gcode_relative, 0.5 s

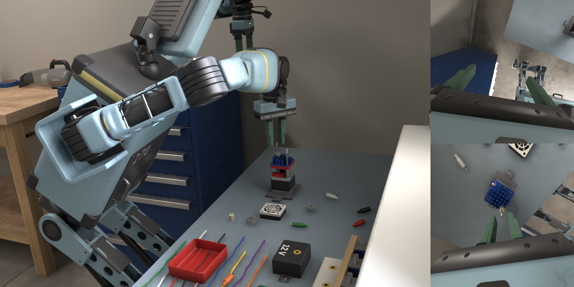R 484 83 148, -1 -1 -100, -77 -63 1, 24. L 308 417 342, 0 0 -100, 0 -100 0, 110. Base. Camera 783 -1174 599, -34 88 -33, 94 33 -9

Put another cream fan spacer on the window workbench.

T1 G91 G1 X0.3 Y0.4 Z-32.1
